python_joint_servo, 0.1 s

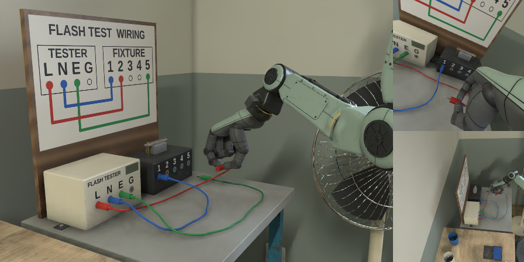R joints -2 1 105 25 -77 -21, 541 127 946, -10 18 -98, 89 46 0, 0, tips 22 43 128, 25 68 131, 8 54 76, -14 52 67. Torso joints 797. Base. Camera -323 498 1234, 93 -32 -20, -33 -94 0
arm.servo_j([-0.032, 0.020, 1.840, 0.432, -1.344, -0.367])
arm.gripper.move(0.000)
arm.move_thumb(0.022, 0.043, 0.128)
arm.move_index(0.025, 0.068, 0.131)
arm.move_middle(0.008, 0.054, 0.076)
arm.move_ring(-0.014, 0.052, 0.067)
torso.move(0.797)
base.move(0.000, 0.000, 0.000)

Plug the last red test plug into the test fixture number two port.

arm.servo_j([-0.122, -0.034, 1.908, 0.231, -1.246, -0.045])
arm.move_thumb(0.023, 0.054, 0.124)
arm.move_index(0.027, 0.057, 0.125)
